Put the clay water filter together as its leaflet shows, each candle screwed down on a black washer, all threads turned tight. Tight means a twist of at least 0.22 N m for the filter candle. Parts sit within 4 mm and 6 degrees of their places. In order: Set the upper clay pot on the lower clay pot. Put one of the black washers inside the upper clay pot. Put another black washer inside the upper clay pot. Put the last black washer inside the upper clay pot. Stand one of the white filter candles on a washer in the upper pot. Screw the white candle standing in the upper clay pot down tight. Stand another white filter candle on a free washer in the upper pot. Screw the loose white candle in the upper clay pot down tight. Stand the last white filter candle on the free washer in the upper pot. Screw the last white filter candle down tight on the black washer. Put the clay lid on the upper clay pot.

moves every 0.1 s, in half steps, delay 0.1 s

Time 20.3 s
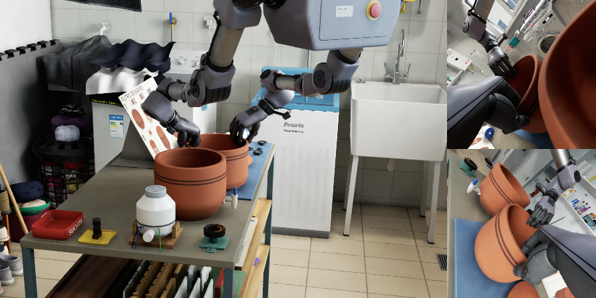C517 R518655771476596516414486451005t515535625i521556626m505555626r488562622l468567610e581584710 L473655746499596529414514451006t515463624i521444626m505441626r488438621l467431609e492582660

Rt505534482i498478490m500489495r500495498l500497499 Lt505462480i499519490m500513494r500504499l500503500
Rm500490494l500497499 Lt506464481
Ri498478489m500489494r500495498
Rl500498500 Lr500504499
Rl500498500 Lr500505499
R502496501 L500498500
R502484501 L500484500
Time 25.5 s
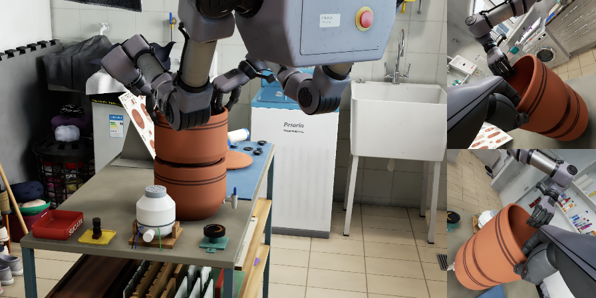C517 R499614714476596515415487449001t515538624i521554626m505554625r488560621l468565609e563586652 L454614687498596529414513450001t515460624i521445625m505442626r488439621l468433609e479583602

R500518500t503523491i499485494m500493497r500497499l498499500 L497518500t505476490i499513495m500509496r500504499l498501500
R499512502500500500500t501506498i500496499m500498499r500499500 L499512502t501494498i500503499m500502499r500501500
R499502502t500499500i500501500m500501500r500501500l500501500 L499502502t500501500i500499500m500499500r500499500l500499500
hold
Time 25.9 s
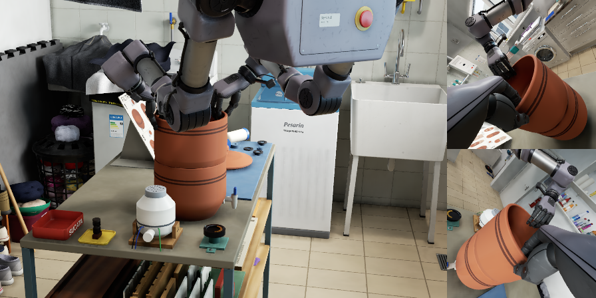C517 R499617714475596515415487449004t515536624i521555626m505555626r488561622l468565609e563586651 L454617687498596529414513450004t515461625i521443626m505441626r488439621l468433609e480584601

Ri500501500m500501500r500501500l500502500 Li500499500m500499500r500499500l500499500
Rt500500499m500501500r500502500 Lt501500500r500499500l500498500
Rt500497500i500504500m500504500r500504500l499504500 Lt500503500i500497500m500496500r500496500l499496500
Rt500493500i501509499m500507500r499507500l499507500 Lt500509500i501493500m500493499r499493500l499493500
Rt500490500i501511499m500509500r499509500l498509500 Lt500511499i501491500m500492499r499491500l498492500
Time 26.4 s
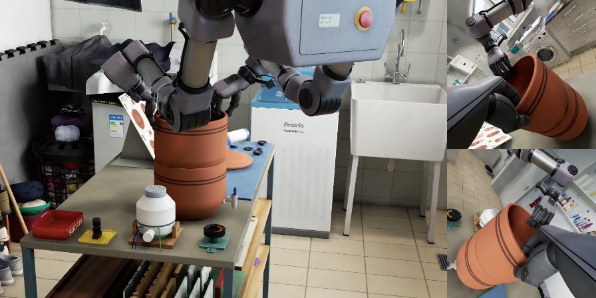C517 R499617714476596515415487449013t515532624i522559626m505560625r488565621l467571609e563586651 L454617687498596529415513450013t515465625i522439626m505437626r488434621l467428609e480584600

R500496500t500494501i501507500r499506500l499506500 L500498500t500508500i501494500m500496499l498491500
R500482500t500499500r500502500l500502500 L500482500t500503500m500499500r500498500l499497500
R500460500t500501500r500498500l500499500 L500460500m500501500r500501500l500501500
R499444502l500498500 L499442502r500502500l501503500
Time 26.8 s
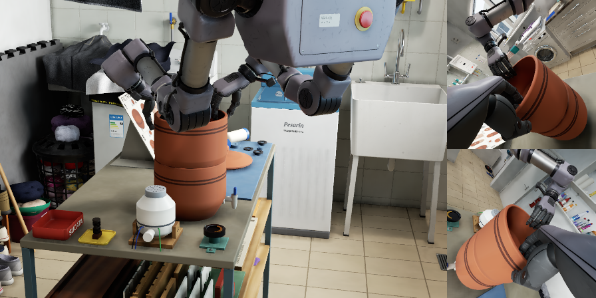C517 R499613714476596515415487449024t515527624i522566626m505566625r487570621l466576609e563586651 L454613687498596529415513450025t515473625i522433626m505433626r487428621l465422609e480584601

R499436502r500497500l501497500 L500436500r500502500l501503500
R500440500r500497500 L500440500r500503500l501503500
R500446500l501497500 L502446501
R500464500 L500462500r500503500l501502500
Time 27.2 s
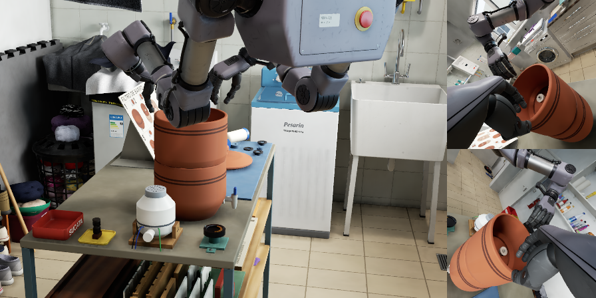C517 R499600714476596515415487449024t515527624i522566626m505566625r487567621l467573609e561584654 L454600687498596529415513450024t515473625i522433626m505433625r487432621l466425609e479582604

R500484500l501497500 Ll501503500
hold
Rl501497500 Ll501503500
hold
Rt500499500i500502500m500499499 Ll501503500
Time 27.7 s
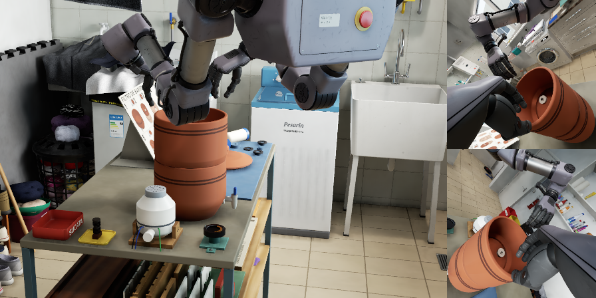C517 R499598714476596515415487449024t515527624i522566626m505566625r487567621l467568609e561583654 L454599687498596529415513450024t515473625i522433626m505433625r487434621l467430609e479581605

Rt499490502i501513502m500490492r500494497l501497500
Rt499476502i502526502m500481476r502479483l503485494 Ll500502500
Rt500467499i503531499m500481462r502475465l506471477
Rt501472497i502524497m500490463r501483453l505473459 Ll500501500
Rm500499478r500495466l502488461
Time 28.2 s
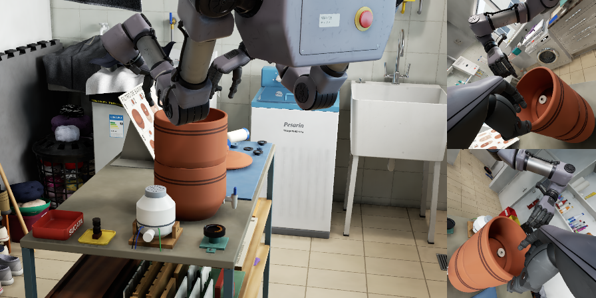C517 R499598714476596515415487449057t514499626i525597627m505544591r489541593l473543593e561583654 L454599687498596529415513450024t515473625i522433626m505433625r487434621l468432609e479581605

Rm500499490r500499486
Rm500499495r500500495l499502492
Rm500499497r500501497l500501497
B500498502
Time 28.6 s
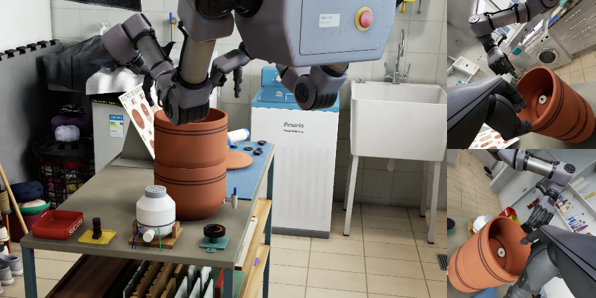C517 R499598714476596515415487449070t515488623i526603625m505543575r489539568l473537561e561583654 L454599687498596529415513450024t515473625i522433626m505433625r487434621l468432609e479581605

B498494507
B496489513
B493483520
L502500501 B491476527
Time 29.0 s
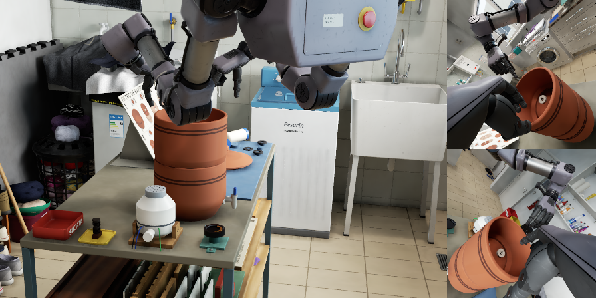C517 R499599713475596515416487447070t515488623i526603625m505543574r489540566l473538560e563583656 L455599685497596529416513447024t515473625i522433626m505433625r487434621l468432609e482581603

B490470534
B489465539
B487461545
B485455551
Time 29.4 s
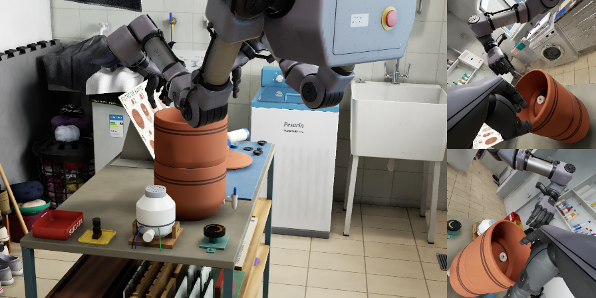C517 R498598711474596512422487438070t515488623i526603625m505543574r489540566l473538560e568583661 L457598679494596528422513439024t515473625i522433626m505433625r487434621l468432609e494581600

B484451557
B483447560
B482444564
B481440568
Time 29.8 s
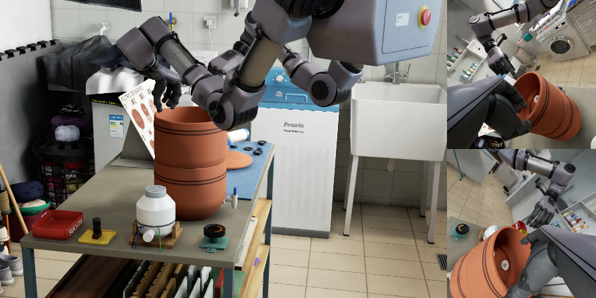C517 R497598707472596507434487426070t515488623i526603625m505543574r489540566l473538560e575583670 L463598668489596527434514426024t515473625i522433626m505433625r487434621l468432609e514581596

B481437572
B480433575
B480432577
B479431578
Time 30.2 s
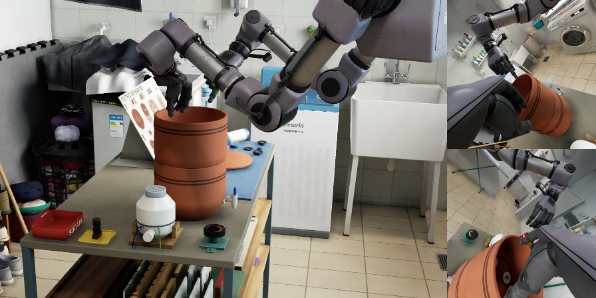C517 R498599702472596501452487413070t515488623i526603625m505543574r489540566l473538560e581583683 L472599656484596524451514414024t515473625i522433626m505433625r487434621l468432609e538581598

B479429581
B479430580
B479430580
B479429581
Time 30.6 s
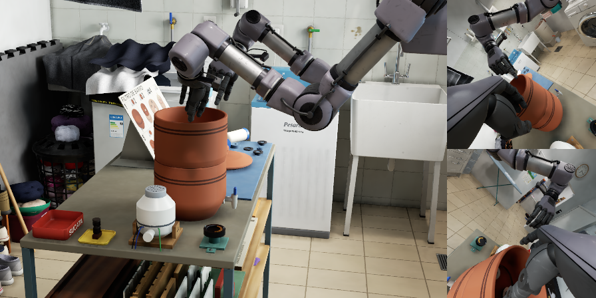C517 R499599697472596495471487405070t515488623i526603625m505543574r489540566l473538560e584583694 L483599647479596520470514405024t515473625i522433626m505433625r487434621l468432609e557581602

B479430579
B480432577
B480434575
B481436572
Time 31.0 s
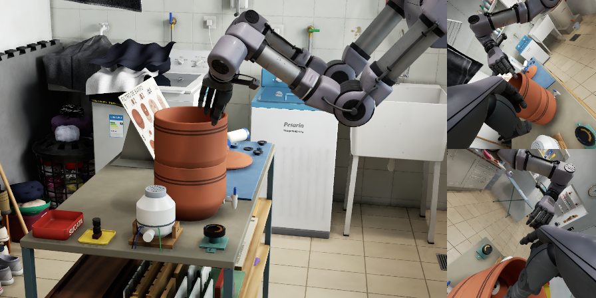C517 R501599692474596489494487401070t515488623i526603625m505543574r489540566l473538560e585583709 L498599640475596515494514401024t515473625i522433626m505433625r487434621l468432609e580581613

B481440568
B482444564
B483447561
B485452555
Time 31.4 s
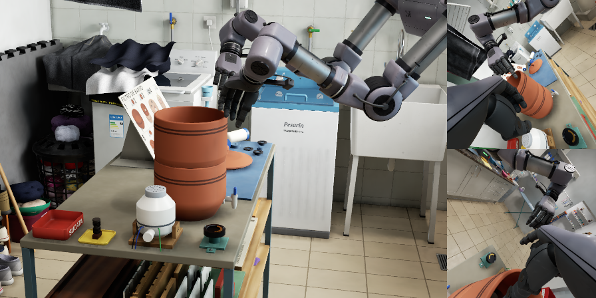C517 R504599688477596483517487402070t515488623i526603625m505543574r489540566l473538560e582583725 L513599636472596509517514402024t515473625i522433626m505433625r487434621l468432609e601581631

B486456550
B487461545
B488466539
B490471533
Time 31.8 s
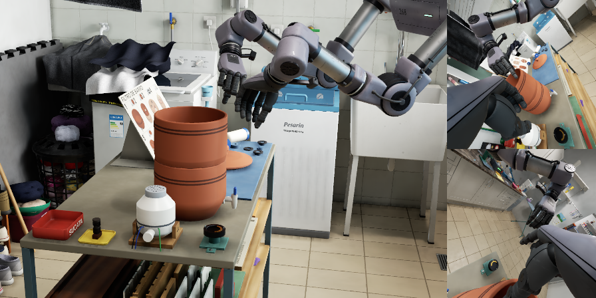C517 R507599685480596480531487406070t515488623i526603625m505543574r489540566l473538560e578583734 L523599636471596504531514406024t515473625i522433626m505433625r487434621l468432609e610581643

B492477527
B494482521
B496488514
B498494506
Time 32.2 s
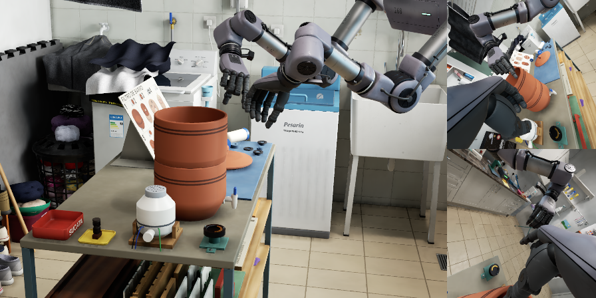C517 R508599684481596478538487408070t515488623i526603625m505543574r489540566l473538560e576583737 L528599636471596502537514408024t515473625i522433626m505433625r487434621l468432609e613581648

hold
hold
R500502503500502500500i500499500 L502498497500498500500
R502512527499510502500t500503501i500496501 L518494484503490500500
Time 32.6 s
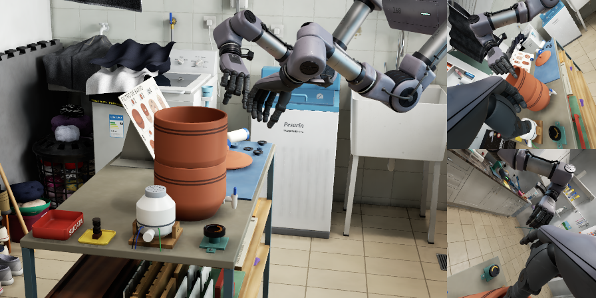C517 R508598684482596478539487409070t515488623i526603625m505543574r489540566l473538560e576584738 L529598636471596502538513409024t515473625i522433626m505433625r487434621l468432609e614581649

R504526554499520502500t500507501i500494500 L533490468506482499500
R509540576496540502500t500509501i500494499 L542488459508474499500
R509548589495560503500t500510500i500494498 L541486454510468497500
R513552597493568502500t500510498i500493497 L545488449509466495500
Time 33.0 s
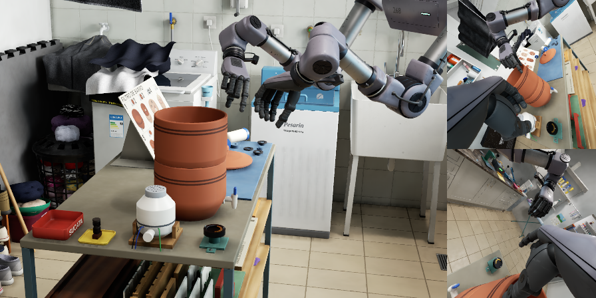C517 R509603694477595480524486404059t515495624i525594626m505543574r489540566l473538560e582589748 L534596630471596502549517415024t515473625i522433626m505433625r487434621l468432609e620585645

R513550597492566504500t500510493i500492493 L543490445509464495500
R512546595492564504500t500510489i499491489 L540490445508462493500
R514548595490564503500t500510486i500491487 L539492444508462493500
R514548595492564501500t500507496i500498500 L538492441506462492500
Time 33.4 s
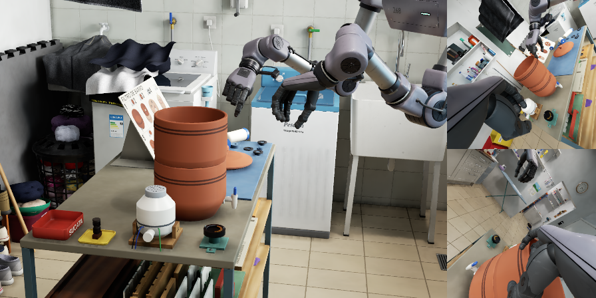C517 R511615718467594490470479407036t516511615i524581616m505543574r489540566l473538560e607597774 L545594618475597501574519435024t515473625i522433626m505433625r487434621l468432609e634590634

R514548592492562501500t500511499i499490498m500500498r500500498l500500498 L538494441507464491500
R512548595490562500500t500501497i500498496m500500501r500499500l500499500 L534494440506464489500
R515550598491560498500t500499496m500500501r500500501l500500501 L535496439506464489500
R515550598491560498500t500500498i500500498m500500501r500500501l500500501 L534496438503464490500
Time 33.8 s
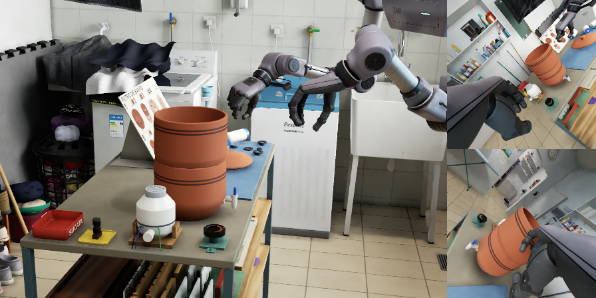C517 R514625738465594498433473431025t516519610i523574611m505543574r489540565l473537559e623595786 L553592605482598500589516458024t515473625i522433626m505433625r487434621l468432609e644590624

R516550596491562498500t500499499i500501500 L534498438503464490500
R515550598490560497500 L531498438503464487500
R516548596490558497500i500501500 L528500438503466487500
R516548596491558495500 L526500441501470488500
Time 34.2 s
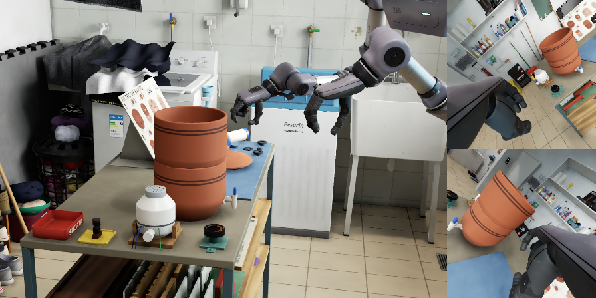C517 R518635760468595505410471469028t516517608i524576610m505543574r489540566l473538560e631590795 L560592591491600499598509484024t515473625i522433626m505433625r487434621l468432609e651587615

R516548596489556494500 L526502444501472488500
R515548601489556494500 L522502449500476490500
R518546600489556494500 L516502460499482492500
R521546600489556491500 L510502475499490494500
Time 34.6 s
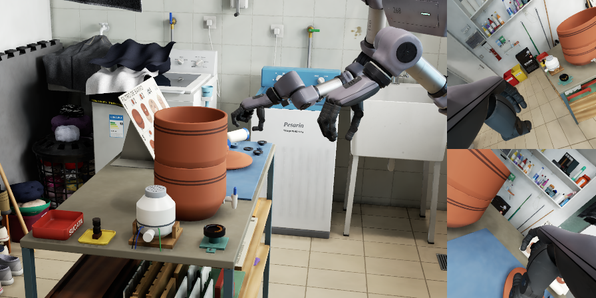C517 R521643778474596507404474504028t515517608i524576610m505543574r489540566l473538560e632587801 L565592581498600500600502502024t515473625i522433626m505433625r487434621l468432609e654585610

R518544600489554491500
R519544599489552491500
R520546597489550491500 L499500502500500500500
R521544600489548491500
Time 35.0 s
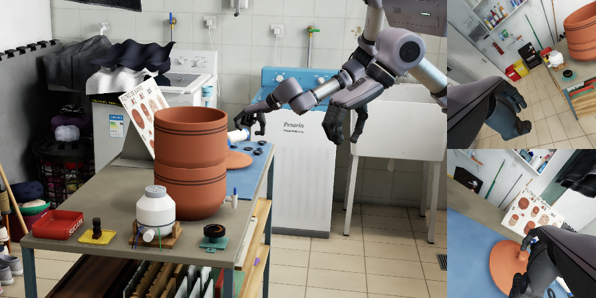C517 R526654802484599506414483548028t515517608i524576610m505543574r489540566l473538560e629583809 L567593578500600500600500506024t515473625i522433626m505433625r487434621l468432609e654584609

R520542597489546491500
R523544600487546490500
R523544600487542490500
R523540597492530494500
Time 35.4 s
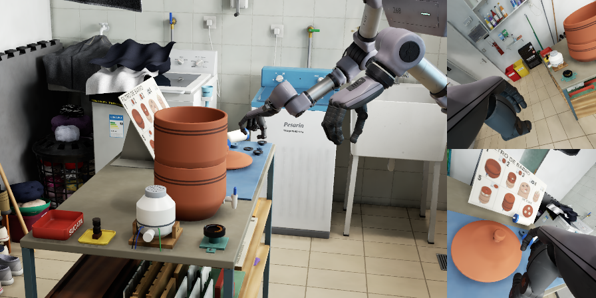C517 R530663820491600502432493572028t515517608i524576610m505543574r489540566l473538560e625580812 L567593578500600500600500506024t515473625i522433626m505433625r487434621l468432609e654584609

R526540594497520495500
R523534581498510496500
R519528566
R513516538
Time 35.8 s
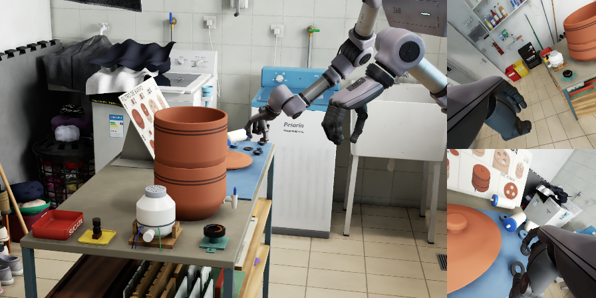C517 R536671840495600498444499583028t515517608i524576610m505543574r489540566l473538560e620578815 L567593578500600500600500506024t515473625i522433626m505433625r487434621l468432609e654584609

R506504512
hold
hold
R502526501
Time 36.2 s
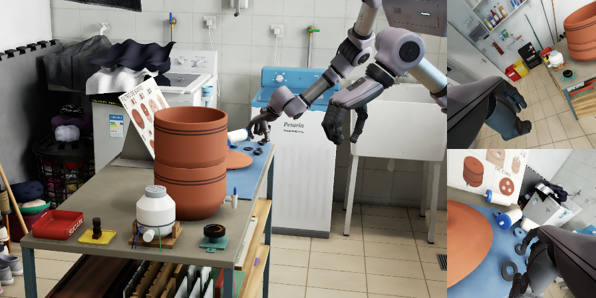C517 R537673845495600498444499583028t515517608i524576610m505543574r489540566l473538560e620578815 L567592578500600500600500506024t515473625i522433626m505433625r487434621l468432609e654584609

R504550501
R504554498
R501542498t500503500i500498500
R500530500t500507500i500495500
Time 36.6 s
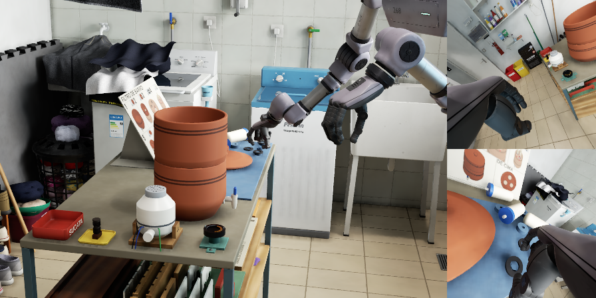C517 R538682845495600498444499583028t515517608i524576610m505543574r489540566l473538560e615584807 L567592578500600500600500506024t515473625i522433626m505433625r487434621l468432609e654584609

R500520500t500510500i499492500
R502510501t500511500i499490500
Rt500502500i500499499
Rt501499499i500498498m500500498r500500499l500500499
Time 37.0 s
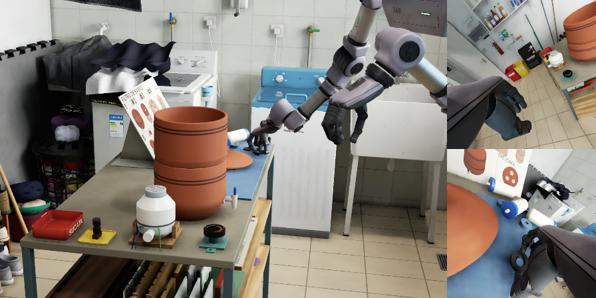C517 R538686845495600498444499583018t515524609i523570611m505543574r489540566l473538560e613586804 L567593578500600500600500506024t515473625i522433626m505433625r487434621l468432609e654584609

Rt501500499i500496498m500500497r500500497l500500497
Rt501502499m500500497
Rt501504499i500496499m500500497r500500497l500500497
R500500500i500496499m500500497r500500497
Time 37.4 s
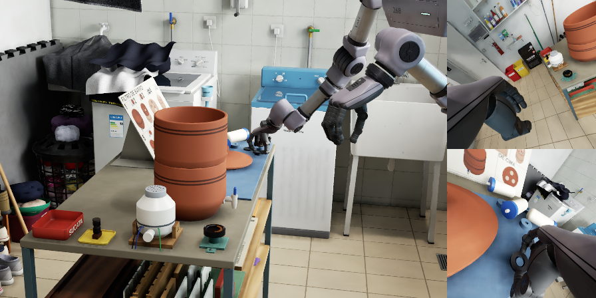C517 R538686845495600498444499583020t515522608i523570609m505543572r489540564l473538557e613586804 L567593578500600500600500506024t515473625i522433626m505433625r487434621l468432609e654584609

R500492500t500504499m500500497r500500497l500500498
R498482499m500500497r500500497l500500498
R494472498
R486464492i500496499m500500497r500501498l500501498
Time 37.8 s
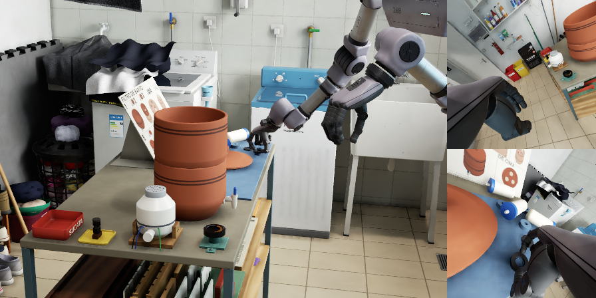C517 R538683845495600498444499583019t515523608i523569609m505543567r489540559l473538554e615584807 L567593578500600500600500506024t515473625i522433626m505433625r487434621l468432609e654584609

R470446477499500502500
R454428461500498503500
R449420452500490503500m500501499r500501499l500501499
R446418442499480502500
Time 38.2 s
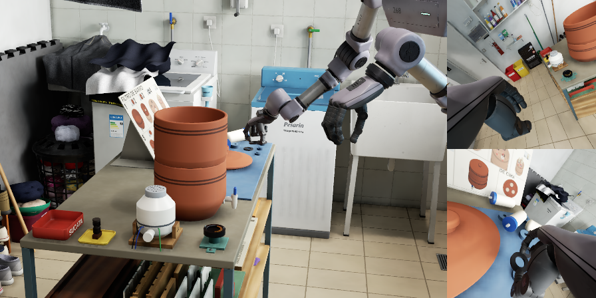C517 R532673840494600498444498583019t515523608i523569610m505543565r488541558l473539553e617580812 L567593578500600500600500506024t515473625i522433626m505433625r487434621l468432609e654584609

R450422440499474502500
R449424435499472502500
R450426430499470502500
R452430429499470502500
